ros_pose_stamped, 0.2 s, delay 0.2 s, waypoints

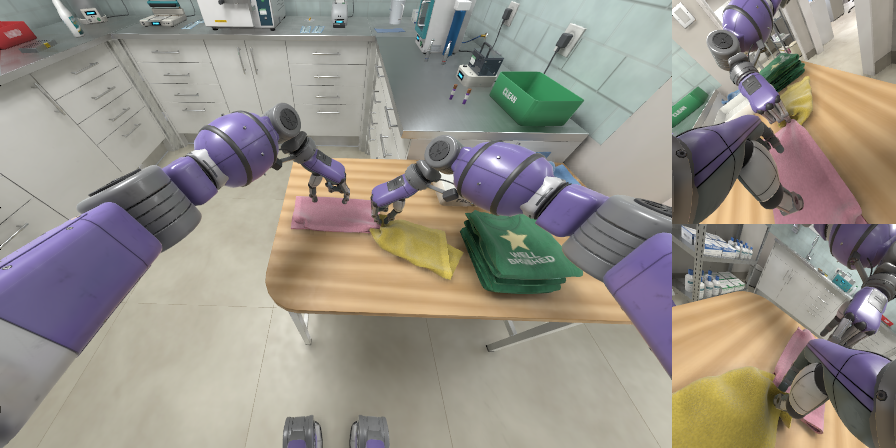R 548 -127 835, 0 0 -100, -1 100 0, 0, tips 15 37 123, 16 55 124, 7 45 63, -10 43 56. L 590 16 875, -1 1 -100, 8 100 1, 43, tips 15 -7 125, 15 -87 125, 6 -43 75, -10 -40 66. Base. Head 0 52. Camera 161 0 1309, 62 0 -78, 0 -100 0
right_pose: {position: {x: 0.5484, y: -0.1275, z: 0.8351}, orientation: {x: 0.003, y: -1.000, z: 0.000, w: 0.000}}
right_gripper: {position: 0.0000}
right_thumb: {thumb_x: 0.0155, thumb_y: 0.0370, thumb_z: 0.1233}
right_index: {index_x: 0.0163, index_y: 0.0549, index_z: 0.1242}
right_middle: {middle_x: 0.0067, middle_y: 0.0454, middle_z: 0.0625}
right_ring: {ring_x: -0.0103, ring_y: 0.0428, ring_z: 0.0557}
left_pose: {position: {x: 0.5899, y: 0.0160, z: 0.8747}, orientation: {x: -0.038, y: -0.999, z: -0.003, w: 0.003}}
left_gripper: {position: 0.0433}
left_thumb: {thumb_x: 0.0148, thumb_y: -0.0066, thumb_z: 0.1245}
left_index: {index_x: 0.0151, index_y: -0.0867, index_z: 0.1251}
left_middle: {middle_x: 0.0061, middle_y: -0.0432, middle_z: 0.0746}
left_ring: {ring_x: -0.0098, ring_y: -0.0399, ring_z: 0.0658}
base: {forward: 0.0000, left: 0.0000, turn_left: 0.000}
head: {pan: -0.002, tilt: 0.902}

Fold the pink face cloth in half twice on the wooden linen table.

right_pose: {position: {x: 0.5489, y: -0.1277, z: 0.8352}, orientation: {x: 0.003, y: -1.000, z: -0.027, w: 0.000}}
right_thumb: {thumb_x: 0.0164, thumb_y: 0.0457, thumb_z: 0.1204}
right_index: {index_x: 0.0183, index_y: 0.0473, index_z: 0.1213}
right_middle: {middle_x: 0.0066, middle_y: 0.0446, middle_z: 0.0631}
right_ring: {ring_x: -0.0102, ring_y: 0.0416, ring_z: 0.0567}
left_pose: {position: {x: 0.5899, y: 0.0056, z: 0.8604}, orientation: {x: -0.038, y: -0.999, z: -0.004, w: 0.003}}
left_gripper: {position: 0.0436}
left_thumb: {thumb_x: 0.0147, thumb_y: -0.0069, thumb_z: 0.1245}
left_index: {index_x: 0.0151, index_y: -0.0869, index_z: 0.1250}
left_middle: {middle_x: 0.0060, middle_y: -0.0432, middle_z: 0.0747}
left_ring: {ring_x: -0.0098, ring_y: -0.0407, ring_z: 0.0654}
base: {forward: 0.0001, left: 0.0005, turn_left: 0.000}
